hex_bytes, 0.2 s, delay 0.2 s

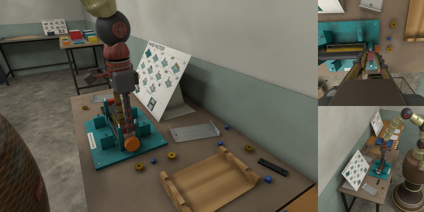R -110 321 469, 1 100 0, 45 -1 -89, 27. Base. Camera 433, -2 49 87, 100 3 0

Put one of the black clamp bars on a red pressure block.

7F87F87567FC814801B9D800800800
